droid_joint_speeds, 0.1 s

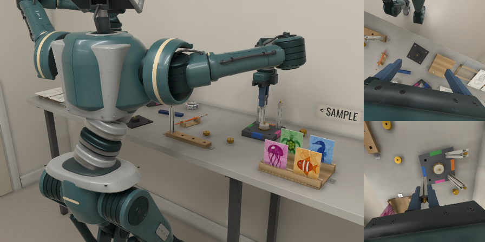R joints 106 56 -110 90 -81 84 -52, 497 -336 155, 0 0 -100, 99 -12 0, 15. L joints -24 130 38 118 126 -80 46, 367 255 285, 0 0 -100, 0 100 0, 110. Torso joints 374. Base. Camera -747 -707 562, 81 47 -35, 50 -87 -1

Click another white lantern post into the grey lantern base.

[-0.16, 0.01, -0.02, -0.27, -0.04, -0.13, -0.28, 0.93, 0.00, 0.00, 0.00, 0.00, 0.00, 0.00, 0.00, 0.00, 0.000, 0.000, 0.000, 0.00]
